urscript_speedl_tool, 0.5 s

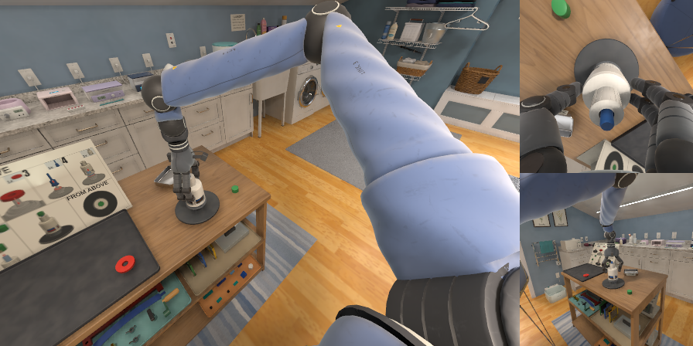R -259 530 545, 0 100 0, -6 0 -100, 80, tips 0 -52 176, 15 50 178, -15 50 178. Camera 1430, 0 65 76, 100 0 0

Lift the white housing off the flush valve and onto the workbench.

speedl(in_tool([0.000, 0.000, 0.000, -0.02, 0.00, 1.51]), a=5)
rq_move(166)
set_thumb([0.000, 0.025, 0.000])
set_index([0.000, -0.025, 0.000])
set_middle([0.000, -0.025, 0.000])
